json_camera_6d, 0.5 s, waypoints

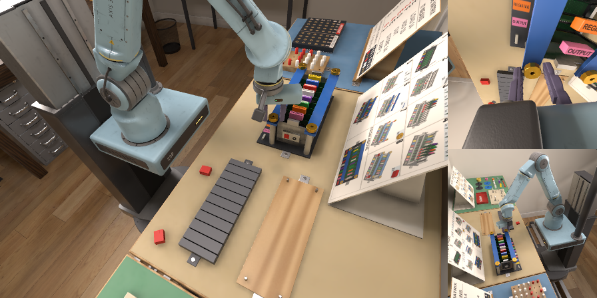R 114 -86 656, 12 64 76, 99 1 -16, 31. Base. Camera 567, -11 -64 -76
{"arm": {"position": [0.114, -0.086, 0.656], "rotation": [0.108, -0.766, 0.634, 0.987, 0.007, -0.160], "gripper": 0.031}, "base": [0.000, 0.000, 0.000]}

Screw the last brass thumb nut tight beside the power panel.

{"arm": {"position": [0.118, -0.078, 0.648], "rotation": [-0.679, -0.504, 0.534, 0.725, -0.578, 0.375], "gripper": 0.031}, "base": [0.000, 0.000, 0.000]}
